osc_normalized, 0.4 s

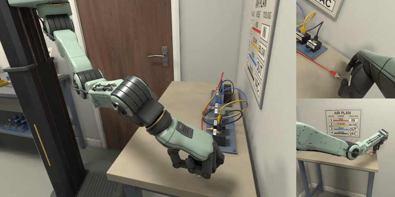R 639 -552 39, 9 7 -99, 97 -25 7, 14, tips 22 33 129, 23 80 131, 8 52 89, -14 48 80. Camera 574 -934 411, -10 91 -39, 99 7 -9

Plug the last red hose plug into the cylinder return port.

[0.018, 0.037, -0.021, 0.005, 0.013, 0.000, 0.75, 0.000, 0.000, 0.000, 0.000, 0.000, 0.000, 0.000, 0.000, 0.000, 0.000, 0.000, 0.000]
